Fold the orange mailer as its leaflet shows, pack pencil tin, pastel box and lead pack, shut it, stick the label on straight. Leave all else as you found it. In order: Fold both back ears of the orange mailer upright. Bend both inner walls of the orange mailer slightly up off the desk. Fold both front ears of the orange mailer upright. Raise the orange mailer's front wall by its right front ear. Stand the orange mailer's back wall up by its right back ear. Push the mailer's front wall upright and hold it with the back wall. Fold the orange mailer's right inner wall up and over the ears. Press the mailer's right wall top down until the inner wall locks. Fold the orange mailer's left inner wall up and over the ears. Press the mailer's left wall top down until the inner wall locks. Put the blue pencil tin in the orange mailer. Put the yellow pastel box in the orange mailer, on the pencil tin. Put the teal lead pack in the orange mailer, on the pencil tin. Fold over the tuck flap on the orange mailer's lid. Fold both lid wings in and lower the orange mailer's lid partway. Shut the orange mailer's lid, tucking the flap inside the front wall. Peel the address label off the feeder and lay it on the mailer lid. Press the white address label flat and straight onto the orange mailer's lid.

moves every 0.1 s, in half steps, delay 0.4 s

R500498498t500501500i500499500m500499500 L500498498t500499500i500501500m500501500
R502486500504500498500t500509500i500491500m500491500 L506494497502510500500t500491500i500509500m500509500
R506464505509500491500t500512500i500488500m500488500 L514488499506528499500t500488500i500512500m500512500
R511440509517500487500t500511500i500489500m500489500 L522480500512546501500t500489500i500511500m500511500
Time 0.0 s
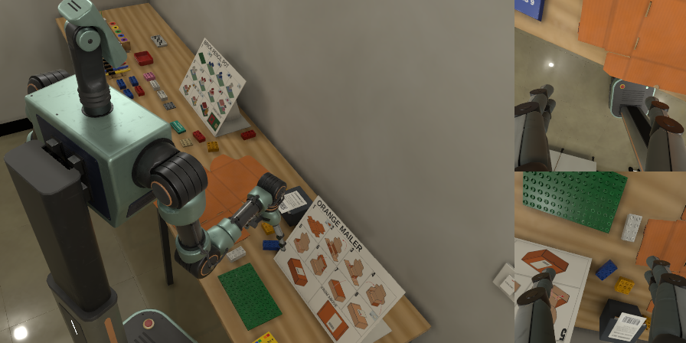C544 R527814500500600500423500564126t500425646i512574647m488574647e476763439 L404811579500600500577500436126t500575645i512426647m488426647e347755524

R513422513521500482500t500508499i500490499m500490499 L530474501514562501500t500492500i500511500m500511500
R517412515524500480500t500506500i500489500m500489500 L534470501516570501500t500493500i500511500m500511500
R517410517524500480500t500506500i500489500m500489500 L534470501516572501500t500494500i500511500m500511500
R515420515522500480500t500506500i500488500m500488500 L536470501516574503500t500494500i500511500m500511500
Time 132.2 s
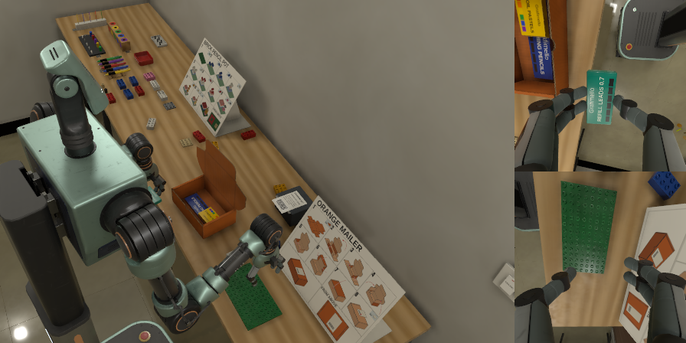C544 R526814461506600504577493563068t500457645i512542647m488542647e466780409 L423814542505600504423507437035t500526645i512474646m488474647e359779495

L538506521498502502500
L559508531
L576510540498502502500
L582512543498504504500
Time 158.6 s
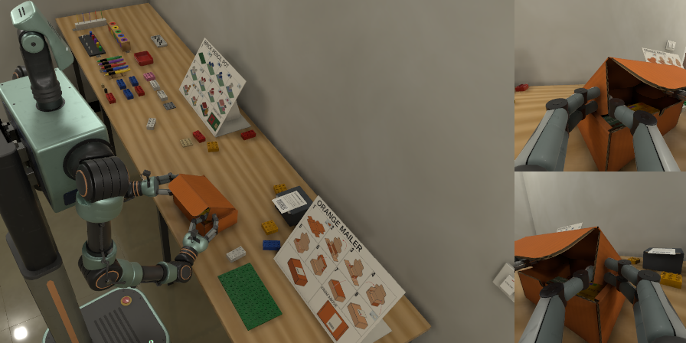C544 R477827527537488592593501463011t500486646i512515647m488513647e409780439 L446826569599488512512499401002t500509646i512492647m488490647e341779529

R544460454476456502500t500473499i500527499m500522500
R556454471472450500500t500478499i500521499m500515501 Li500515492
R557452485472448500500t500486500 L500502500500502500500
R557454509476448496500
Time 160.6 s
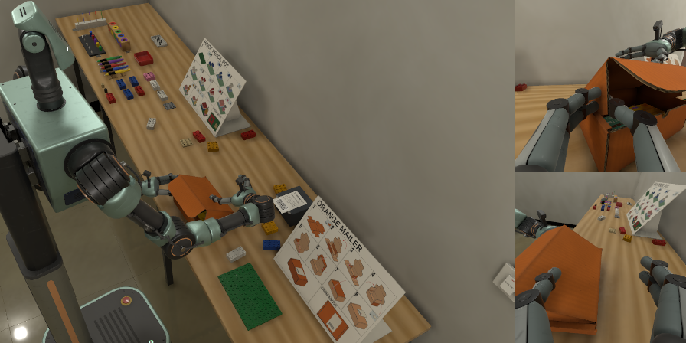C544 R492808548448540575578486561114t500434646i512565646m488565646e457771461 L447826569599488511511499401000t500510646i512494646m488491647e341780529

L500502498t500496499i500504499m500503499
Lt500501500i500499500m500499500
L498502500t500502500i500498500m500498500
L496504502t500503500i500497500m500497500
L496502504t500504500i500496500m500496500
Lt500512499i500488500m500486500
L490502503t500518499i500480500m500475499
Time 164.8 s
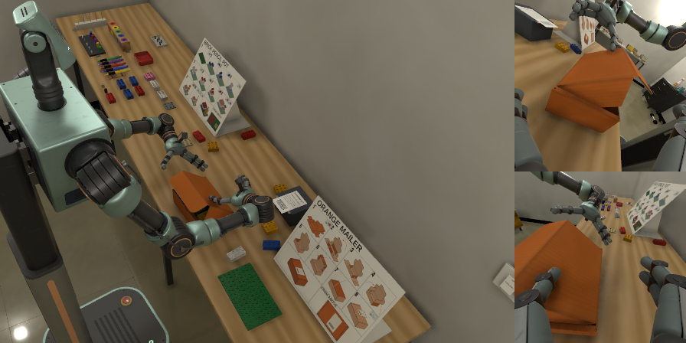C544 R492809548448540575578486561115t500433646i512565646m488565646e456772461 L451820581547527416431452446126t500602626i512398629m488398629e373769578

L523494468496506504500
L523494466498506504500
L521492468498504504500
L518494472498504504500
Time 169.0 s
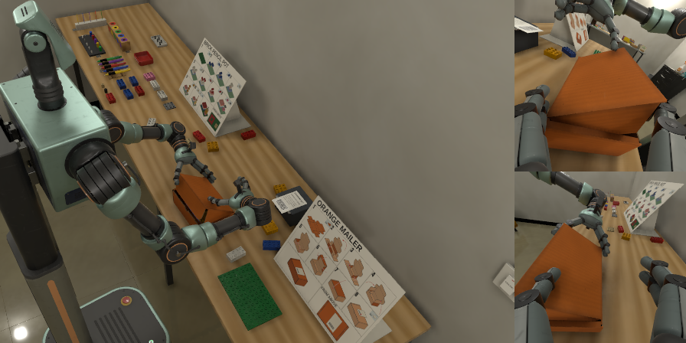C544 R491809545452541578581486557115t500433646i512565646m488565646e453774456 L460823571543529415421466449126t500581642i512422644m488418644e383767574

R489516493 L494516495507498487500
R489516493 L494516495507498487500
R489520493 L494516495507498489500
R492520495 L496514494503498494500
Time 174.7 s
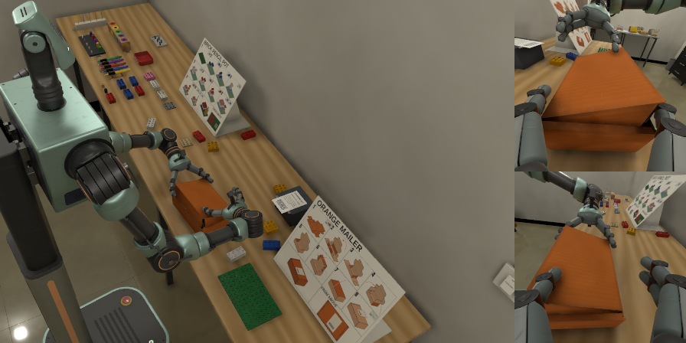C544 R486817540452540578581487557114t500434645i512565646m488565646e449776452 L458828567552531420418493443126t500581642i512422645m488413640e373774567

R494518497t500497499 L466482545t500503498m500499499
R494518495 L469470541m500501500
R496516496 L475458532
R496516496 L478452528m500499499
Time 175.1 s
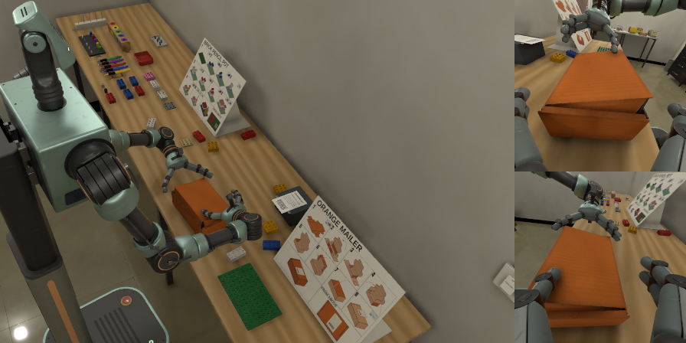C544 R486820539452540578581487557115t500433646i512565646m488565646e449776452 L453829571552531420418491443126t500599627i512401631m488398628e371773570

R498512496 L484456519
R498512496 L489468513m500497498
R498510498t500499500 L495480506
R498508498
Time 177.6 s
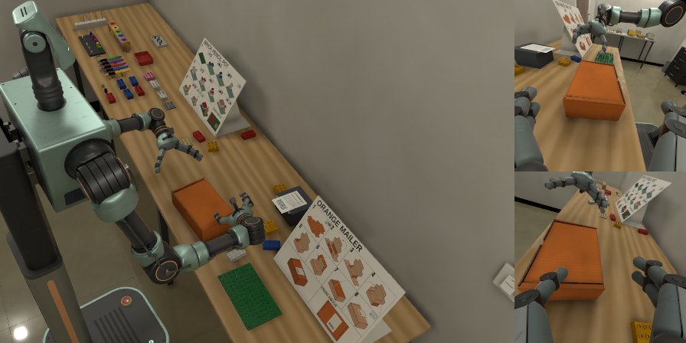C544 R498816533470546584580464548091t500445645i512553646m488553646e449776443 L445816584552531420418490443126t500591636i512411637m488411637e362773576

R558508493508520451500t500509500i500488500m500488500 Li500512502m500510502
R544506496507514463500t500510500i500488500m500488500 Lt500498500i500512501m500513501
R522504498504508480500t500510500i500488500m500488500 Lt500499500i500512500m500512500
R506500499t500512500i500489500m500490500 Lt500496500i500512500m500511500
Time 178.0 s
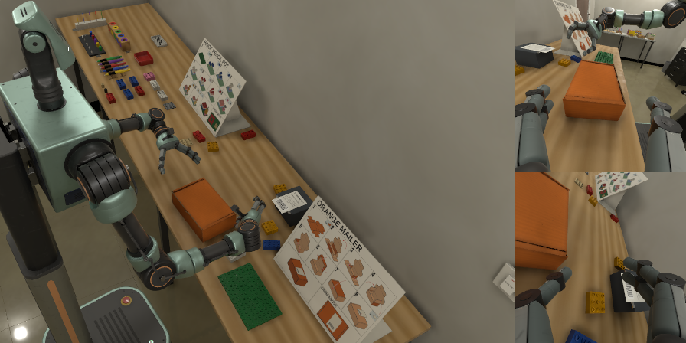C544 R515819532505544590562428531071t500451646i512539646m488538646e446777438 L445816584552531420418490443126t500574645i512424645m488426645e362773576

Rt500512500i500495500m500495500 Lt500490500i500511500m500511500
Rt500512500i500496500m500497500 Lt500489500i500512500m500512500
Rt500506500i500499500m500499500 Lt500490500i500512500m500512500
R498498498t500503499i500495499m500495499 Lt500491500i500512500m500511500
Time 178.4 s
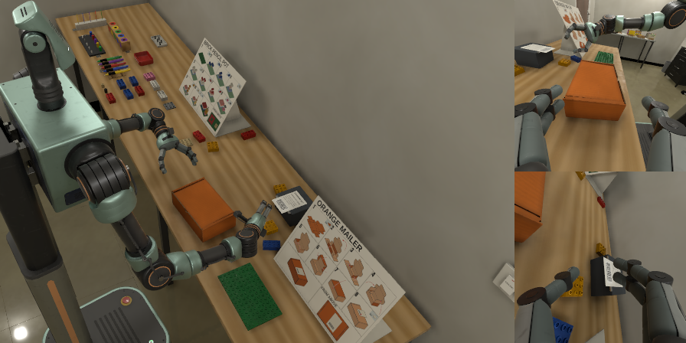C544 R523820532522537590547415523045t500463646i512525647m488524647e445777438 L445816584552531420418490443112t500570646i512440647m488441647e362773576

Rt500504500i500499500m500499500 Lt500491500i500512500m500512500 B501500502
Rt500504499i500498499m500498499 Lt500491500i500512500m500512500 B506497509
Rt500510497i500494498m500495498 Lt500490500i500512500m500512500 B512495518
Rt500501500i500499500m500500501 Lt500490500i500512500m500512500 B513494520
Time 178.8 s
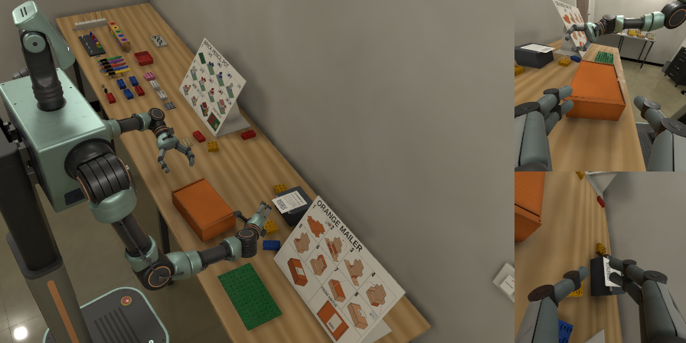C544 R523820532522537590547415523029t500475646i512520647m488520646e444777438 L445816584552531420418490443086t500557646i512454647m488454647e362773576

Rt500504499i500497500m500497500 Lt500490500i500510500m500511500 B508497512
Rt500498502i500504502m500504502 Lt500489500i500505500m500506500
Rm500503500 Lt500488500i500504500m500504500
Lt500488500
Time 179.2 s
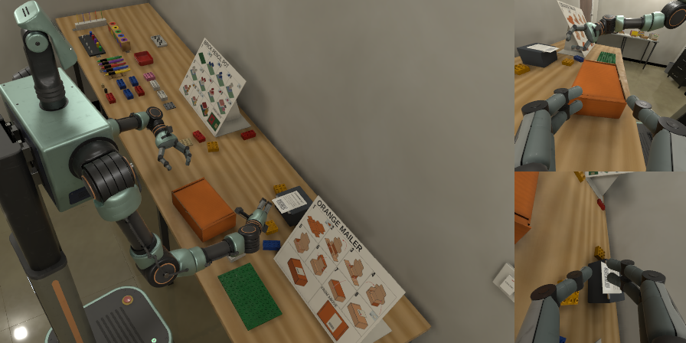C544 R524820538519537591546415525018t500481644i512516645m488516645e448777441 L444816587555531422420490440061t500546646i512468647m488468647e362773577

Ri500502500 Lt500497499i500503499m500503499
Lt500488496i500510497m500510497
Lt500497500i500501500m500501500
Lt500489498i500506499m500506499
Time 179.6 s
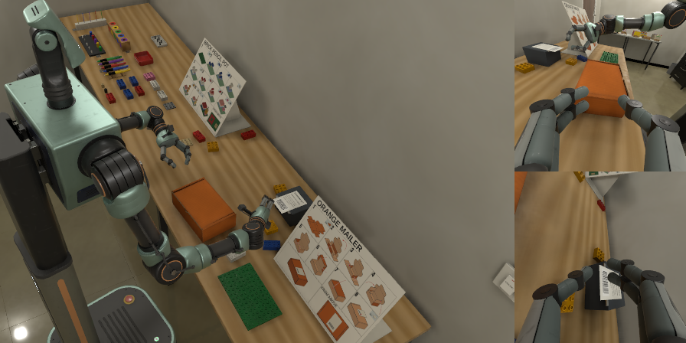C544 R525820540518537591546415526021t500480645i512518647m488519646e451777443 L444816589556531423421490439039t500532646i512476647m488476647e362773577

Lt500500501i500495501m500495501
Lt500501501i500496501
R500500500 Lm500495501
R506510505
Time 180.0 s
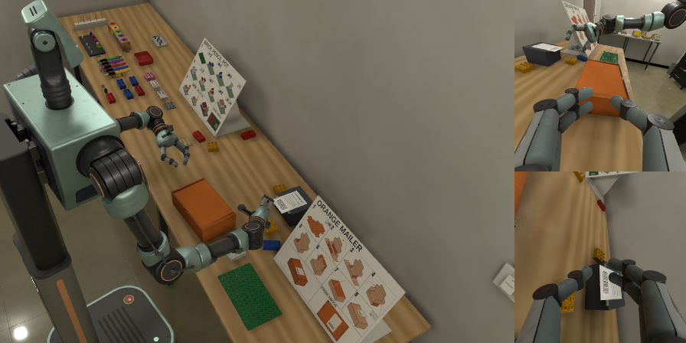C544 R525820540518537591546415526023t500480646i512520647m488519646e451777443 L444816589556531423421490439026t500524644i512481646m488481646e362773577

R515522511
R525532516
R532534519
R532522519
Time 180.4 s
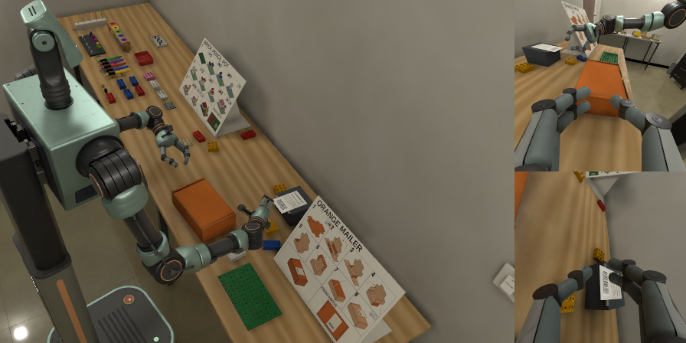C544 R525821540518537591546415526023t500480646i512520647m488519646e451777443 L444816589556531423421490439029t500523645i512478646m488478646e362773577

R532510519
R532504517
R531500515
R525498514
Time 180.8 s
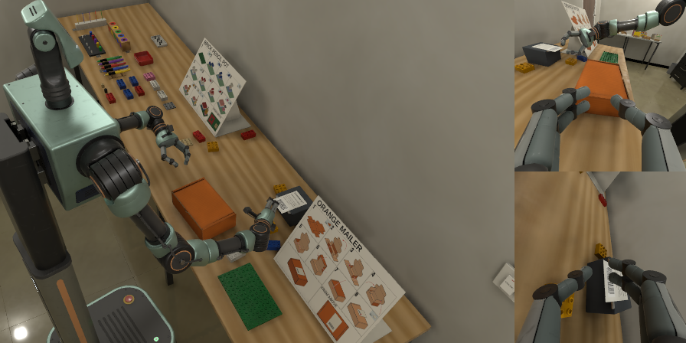C544 R531827544518537591546415525023t500480646i512520647m488519646e457776451 L444816589556531423421490439029t500524645i512478647m488477647e362773577

R517498511
R508498503
R502498500
hold
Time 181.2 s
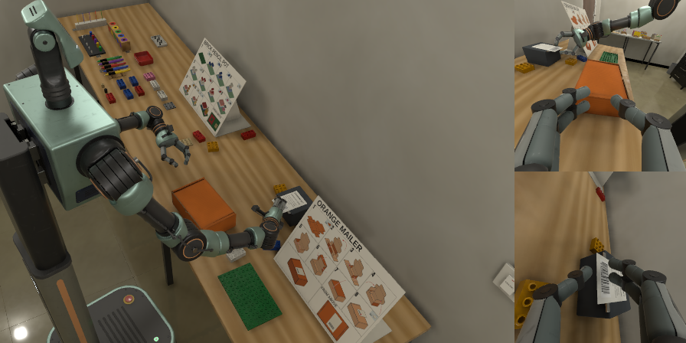C544 R539829548518537591546415525023t500480646i512520647m488519646e465771459 L444816589556531423421490439029t500524645i512478647m488477647e362773577

hold
Rt500505500i500496500m500497501
Ri500495500m500496501
Rt500505500i500495500m500496500
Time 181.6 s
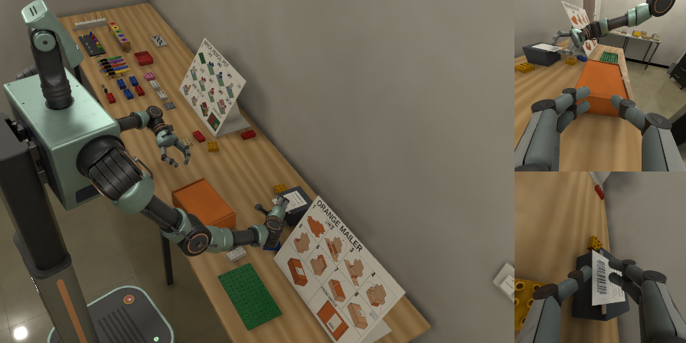C544 R540829549518537591546415526023t500480646i512520647m488519646e468769462 L444816589556531423421490439029t500524645i512478647m488477647e362773577

Rt500505500i500495500m500494500
Rt500505500i500495500m500494500
Rt500505500i500495500m500495500
Rt500505500i500495500m500494500
Rt500505500i500494500m500494500
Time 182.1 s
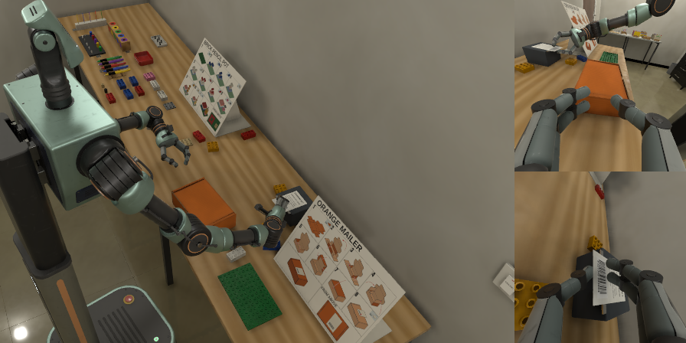C544 R540829549518537591546415526015t500484646i512516647m488516647e468769462 L444816589556531423421490439029t500524645i512478647m488477647e362773577

Rt500505500i500494500m500499500
Rt500503499i500498499m500496498
Rt500507496i500496497m500492496
Rt500511494i500493496m500488495
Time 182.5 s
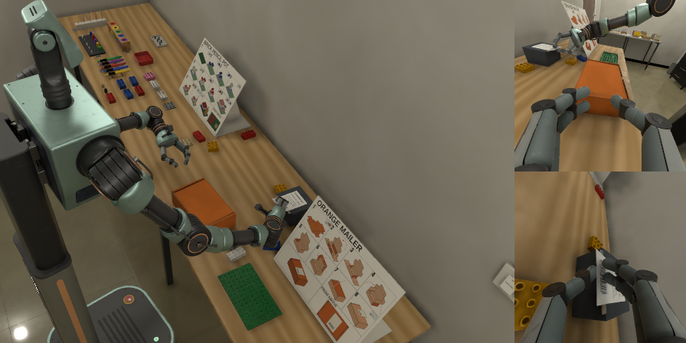C544 R540829549518537591546415526003t500490646i512510647m488511647e468769462 L444816589556531423421490439029t500524645i512478647m488477647e362773577

Rt500512494m500487495
Ri500492497m500487495
hold
hold
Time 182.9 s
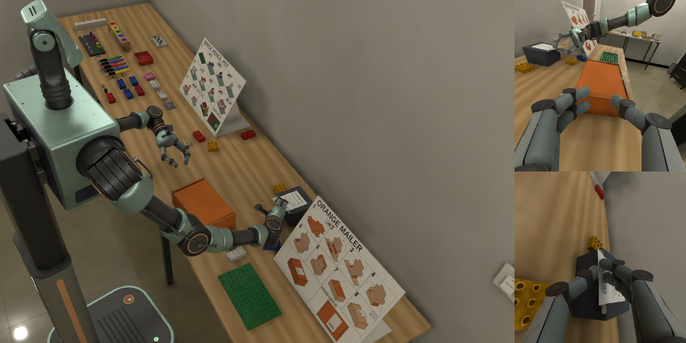C544 R540829549518537591546415526000t500492646i512506646m488511647e468769462 L444816589556531423421490439029t500524645i512478647m488477647e362773577

hold
hold
hold
hold
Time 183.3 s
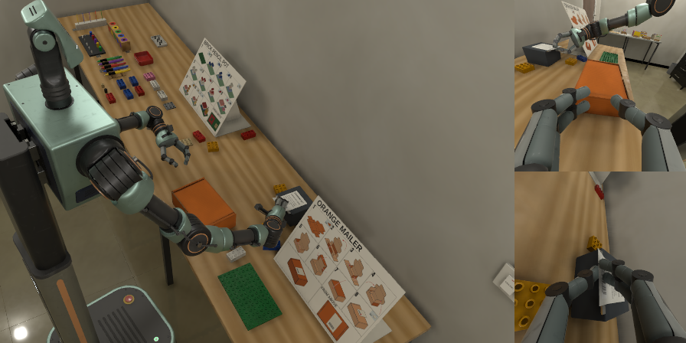C544 R540829550518537591546415525000t500494645i512505646m488510647e468769462 L444816589556531423421490439029t500524645i512478647m488477647e362773577

R498498496
R500492498500500498500
R500484498502500496500
R502472498503500494500t500509495i500494497m500490496
R502462498505500492500t500507496i500495497m500494497
R500458498507500489500t500508496m500493497
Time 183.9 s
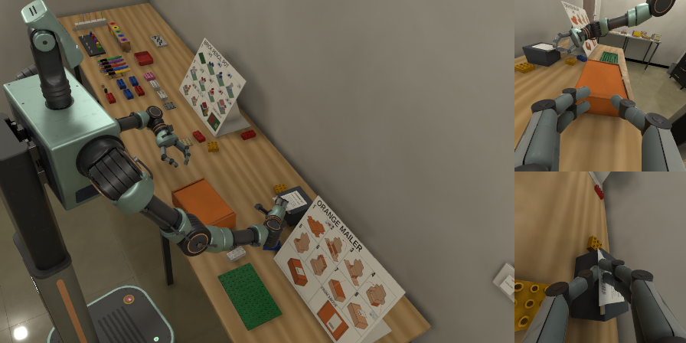C544 R541828550518537591546415525000t500494645i512505646m488509647e468769462 L444816589556531423421490439029t500524645i512478647m488477647e362773577

R498454500509500487500t500507497m500494498 L498496496500498500500
R496450500509500483500 L495486488502492498500
R492452495509500483500 L492474477503482494500
R477454486510500481500 L487460465505474492500
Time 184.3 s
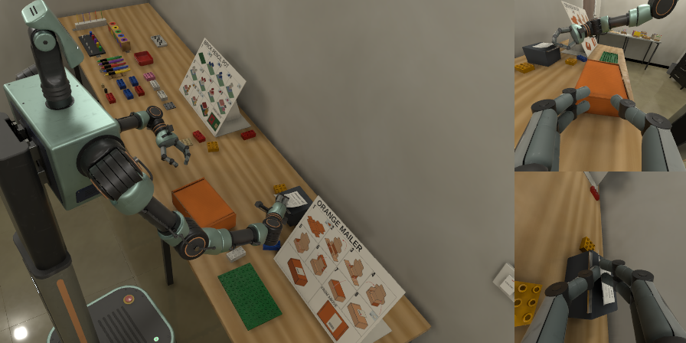C544 R541823550520533592541412523000t500494645i512506646m488507646e466771460 L444816589556531423421490439029t500524645i512478647m488477647e362773577

R462458479512500479500 L484450455505468490500
R450466474512498481500 L486452457503470490500
R442472475511498483500 L491462467501476490500
R429484488509494487500i500493498m500494497 L496478482501486494500
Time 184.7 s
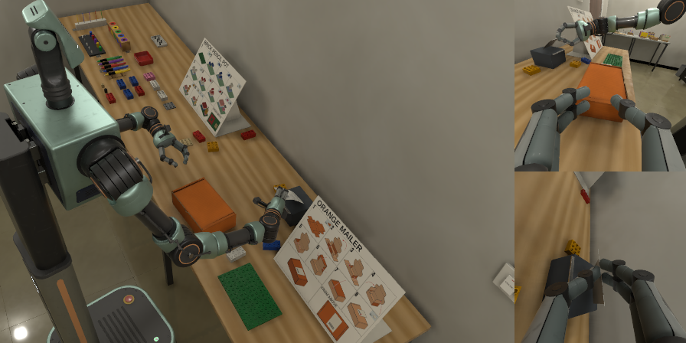C544 R540813549523525594530406517000t500494645i512506646m488507647e462773455 L444813586563531429427493432029t500524645i512478647m488477647e355775573

R416492503508488495500i500494498 L497492494
R410498510504486500500
R407500510504484502500
R405498510504482502500
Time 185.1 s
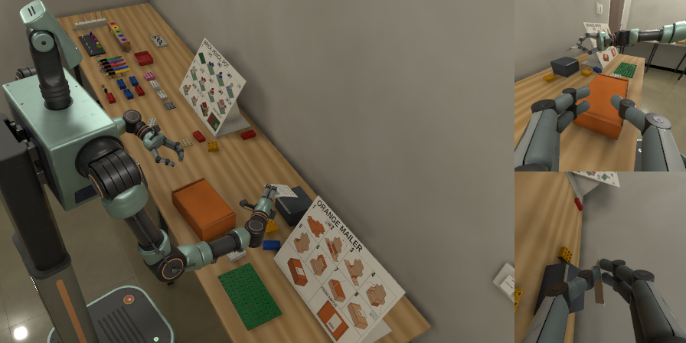C544 R529806544525514596517402510000t500494645i512506646m488507647e452777445 L441804578578528444442500419029t500524645i512478647m488477647e336777561

R405498510504484502500
R407500510502484502500
R407500512502484502500
R409500512502484502500
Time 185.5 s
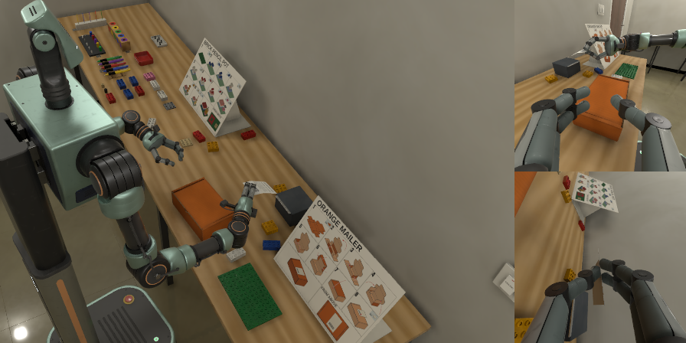C544 R509805546515511598516402508000t500494645i512506646m488507646e441780442 L442803578578528444442500418029t500524645i512478647m488477647e335777560

R408500510504482504500
R408500510504482504500m500495498
R410498510502484502500i500493497m500494498 L500498498
R422500509502486502500m500495498
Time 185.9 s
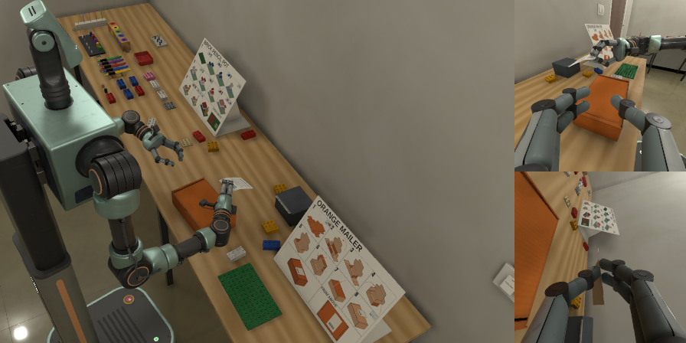C544 R488806549503509600516402508000t500494645i512506646m488507646e428781441 L441803578578528444442500419029t500524645i512478647m488477647e335777560

R440500507502490502500
R466498503502494500500
R488498499
R500498498500498500500
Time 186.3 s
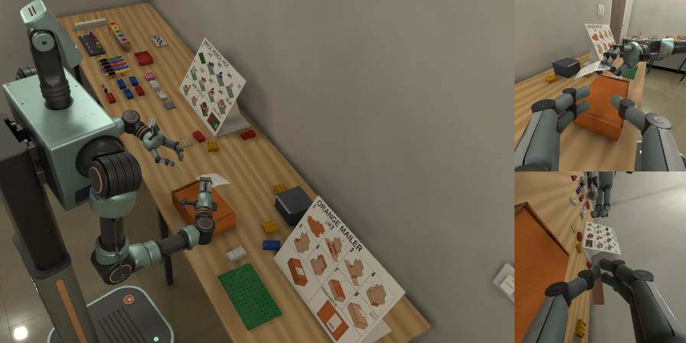C544 R468806551491507599517402508000t500494645i512506646m488507647e416780444 L442803578578528444442500419029t500524645i512478647m488477647e335777560

hold
hold
hold
B499501497
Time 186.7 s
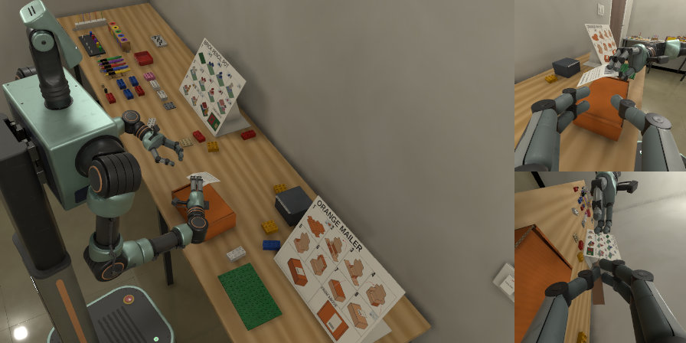C544 R462806552487506599517402508000t500494645i512506646m488508647e411779445 L442803578578528444442500419029t500524645i512478647m488477647e335777560

B495507486
B490516470
B484524454
B481529442
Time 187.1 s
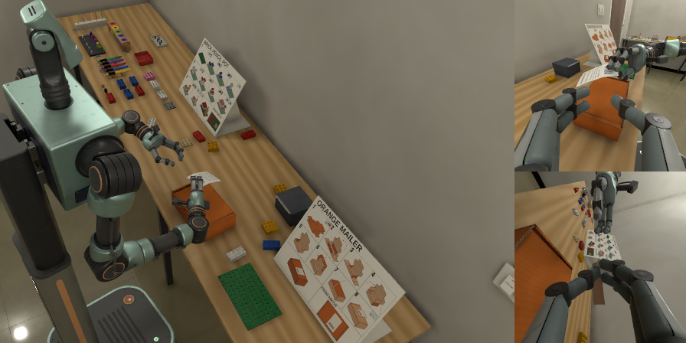C544 R462806552487506599517402508000t500494645i512506646m488508647e411779445 L442803578578528444442500419029t500524645i512478647m488477647e335777560

B478533435
B479533437
B482529444
B486523454
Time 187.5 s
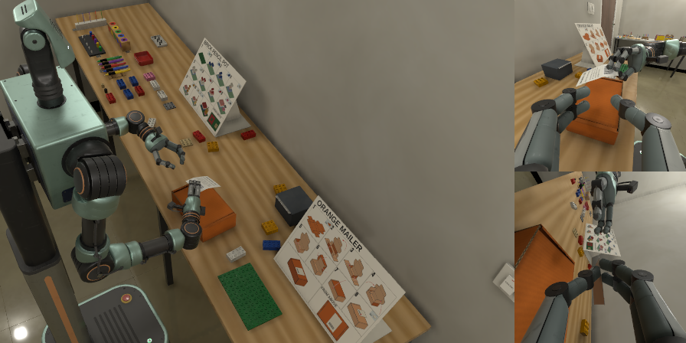C544 R461806545497506600518402506000t500494645i512506646m488508647e401779445 L443804573572528436434500425029t500524645i512478647m488477647e334777565

B491514470
B496505487
hold
hold
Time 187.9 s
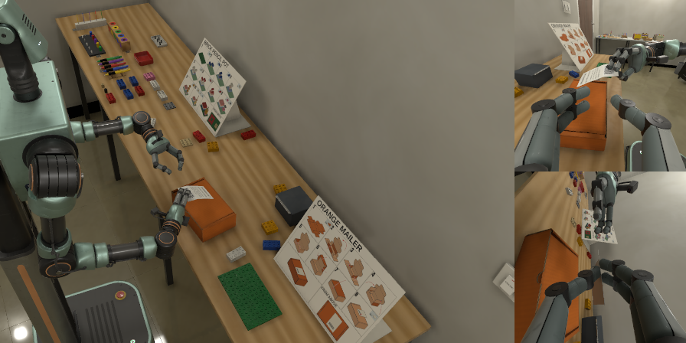C544 R454805534516506599519402503000t500494645i512506646m488508647e377779446 L441803565559528424421500439029t500524645i512478647m488477647e335777578

hold
hold
hold
hold
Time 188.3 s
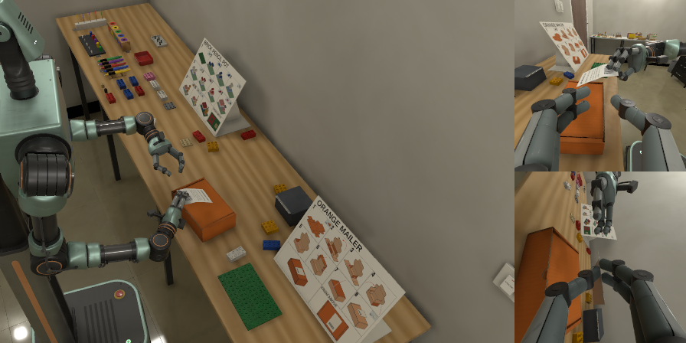C544 R454806532520506598519402502000t500494645i512506646m488508647e371779448 L442803563556528422419500442029t500524645i512478647m488477647e336777581

hold
hold
R510508505 L515500491
R521518514 L533504483
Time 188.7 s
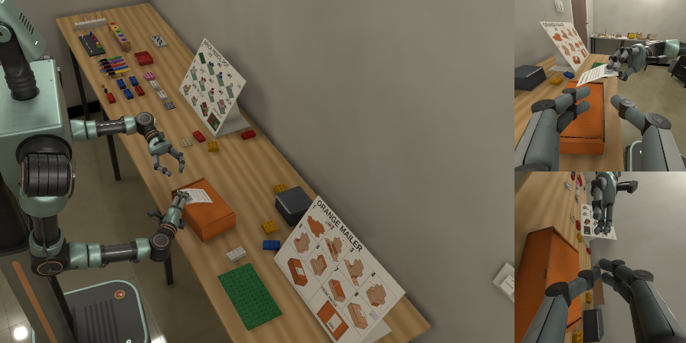C544 R454806532520506598519402502000t500494645i512506646m488508647e371779447 L442803563556528422419500442029t500524645i512478647m488477647e336777581

R532530521502500502500 L552508477
R538536525502500504500 L564510471
R532538519501498506500 L570510468
R519536512499498512500 L568510468
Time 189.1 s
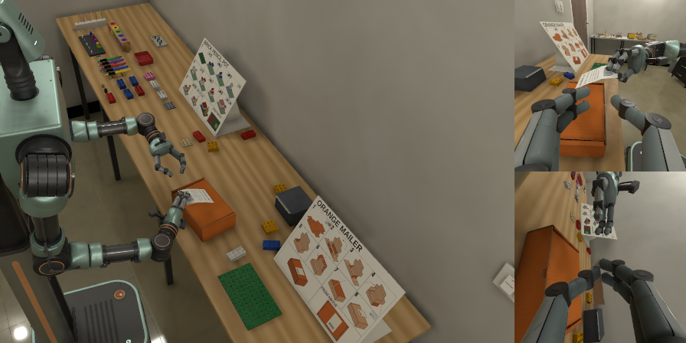C544 R455807533520506598519402502000t500494645i512506646m488508647e372780448 L444804562556528422419500442029t500524645i512478647m488477647e337778580

R508532505494498521500 L566508468
R504526502486496525500 L564508471
R504518502482496528500 L554506475
R504514502482496530500 L541506482
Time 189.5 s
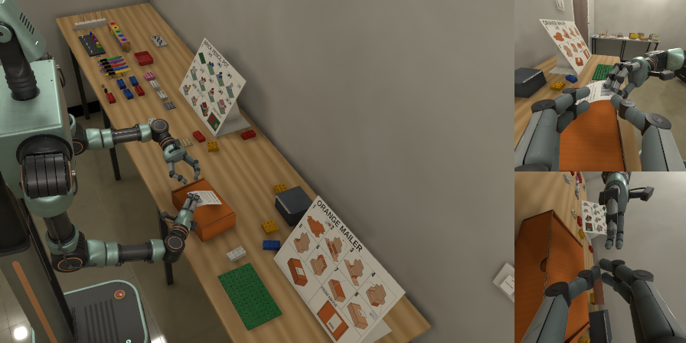C544 R462815538518506598523403501000t500494645i512506646m488508647e383781452 L459806557556527422419500442029t500524645i512478647m488477647e351780573

R502510502484496525500 L521502490
R502508502487496517500
R500504500493498509500
hold
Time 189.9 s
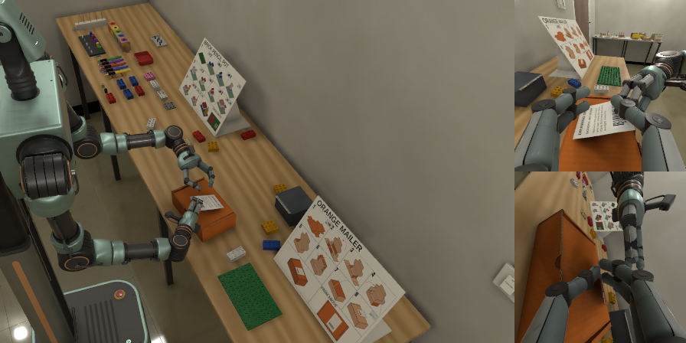C544 R464821539514519597541410511000t500494645i512506646m488508647e387781454 L472808551556527422419500442029t500524645i512478647m488477647e365778568

R498498498500500500500
hold
R498498500
hold
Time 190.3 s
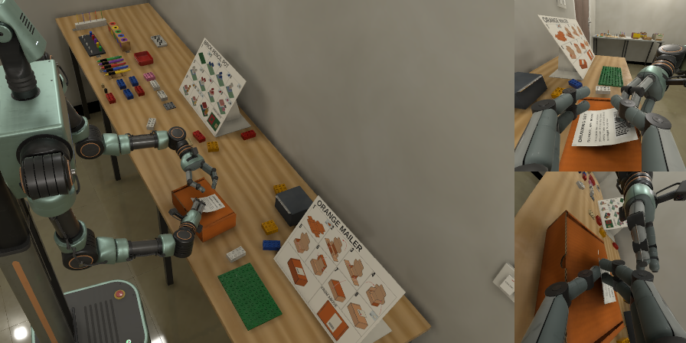C544 R464823539509527596551416519000t500494645i512506646m488508647e389781455 L474809550556528422419500442029t500524645i512478647m488477647e368778568

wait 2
R496498502
R492498505
R490498505500498500500t500506497i500492496
R491498507
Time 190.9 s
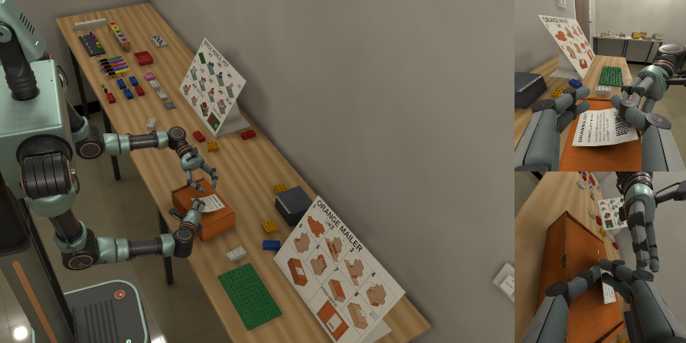C544 R464823539509527596551416519000t500494645i512506646m488508647e389781455 L474809550556528422419500442029t500524645i512478647m488477647e368778568

hold
hold
hold
hold
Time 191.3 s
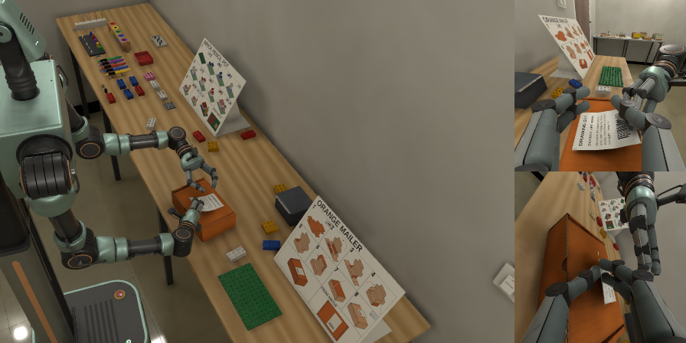C544 R463823540508527596551416520000t500493645i512506646m488508647e389781455 L474809550556528422419500442029t500524645i512478647m488477647e368778568

hold
L500510498t500495500i500505500m500505500
L500522498
L502534498t500495500i500505500m500505500
L504542498t500495500i500505500m500505500
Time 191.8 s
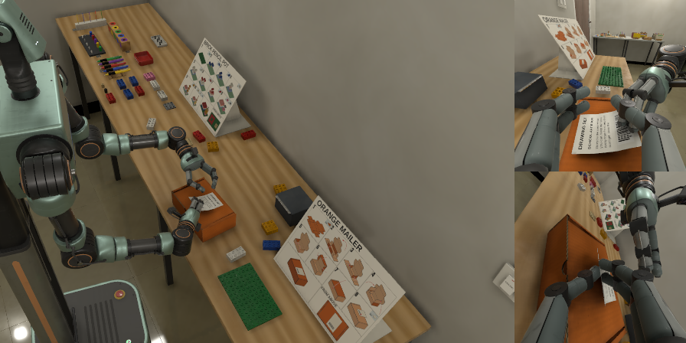C544 R463823541508527596551416520000t500493645i512505646m488508647e388781456 L474809550556528422419500442029t500524645i512478647m488477647e368778568

L504546496t500499500i500501500m500501500
L502544496t500495498i500505498m500504498
L500532498t500498500i500502500m500501500
L498524500t500494498i500505499m500505499
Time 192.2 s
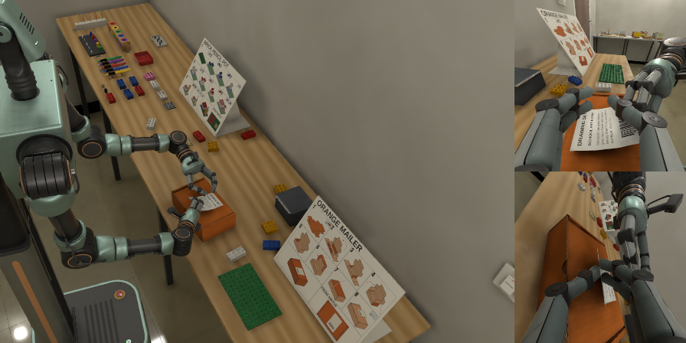C544 R463823541508527596551416520000t500493645i512505646m488508647e388781456 L474815550556528422419500442019t500519645i512482647m488482647e369777568

L500518500t500491497i500507498m500507498
L498516498t500500501i500500501m500500501
L498514498t500504502i500497501
L498510500
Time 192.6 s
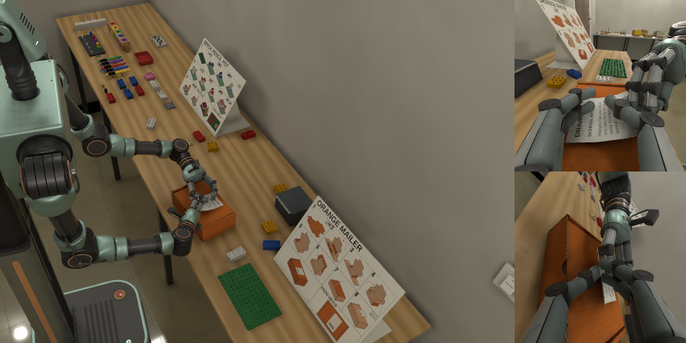C544 R463823541508527596551416520000t500493645i512505646m488508647e388781456 L475824550556527422419500442012t500515645i512486646m488485646e373776569

Rt500508497 L498510498t500504501
Rt500509496i500492496m500494498 Lt500503501m500494502
Rt500510495i500491495m500493497 Lt500503501m500493503
Rt500511495i500490495 Lm500492503
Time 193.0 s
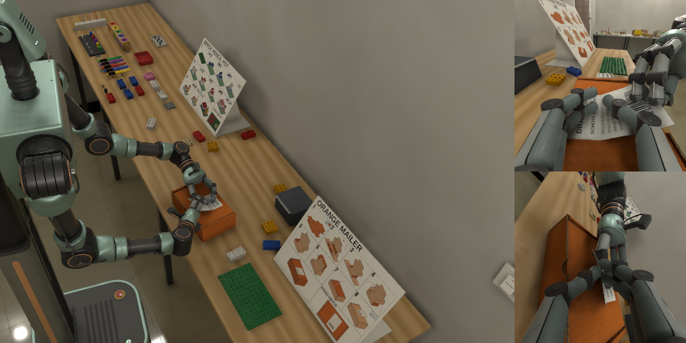C544 R463823541508527596551416520000t500493645i512505646m488507647e388781456 L475826550556527422419500442007t500513645i512487646m488490645e376775570

Rt500508497i500492497m500495498 Lm500491504
Rt500503499i500497499m500498499 Lm500490504
Rt500499500i500501500m500501500 Lm500489504
Rt500497500i500502500m500502500 Lm500488504
